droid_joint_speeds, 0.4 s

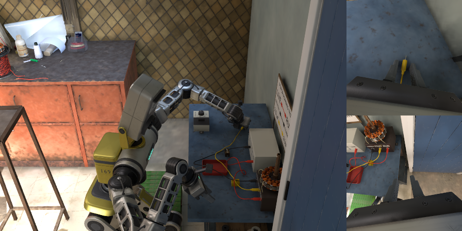R joints 88 60 -43 124 -87 101 37, 400 -215 1004, 52 24 -82, 42 -91 0, 31. L joints 113 68 -123 93 -119 82 99, 483 517 797, 20 56 -81, 94 -34 0, 31. Torso joints 229. Base. Camera 521 -1236 2090, -19 80 -57, 98 21 -4

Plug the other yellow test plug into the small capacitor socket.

[0.00, 0.00, 0.00, 0.00, 0.00, 0.00, 0.00, 0.72, -0.01, 0.00, 0.00, -0.02, 0.02, -0.02, -0.01, 1.00, 0.000, 0.000, 0.000, 0.000]
